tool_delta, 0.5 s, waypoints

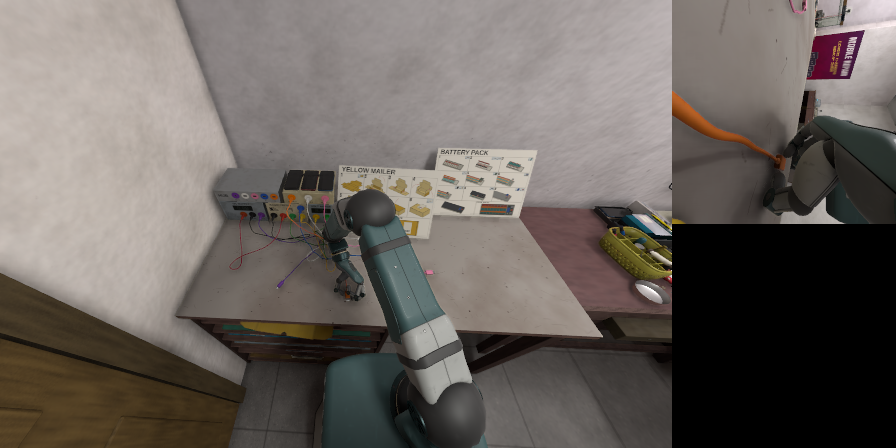R 37 755 338, -29 71 -64, 89 -5 -45, 16, tips 17 24 105, 17 66 108, 6 44 74. Base. Camera 757, 0 74 68, 100 0 0

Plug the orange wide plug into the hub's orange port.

R506499496501500501490t500506501i501491500m500500500 B500500500
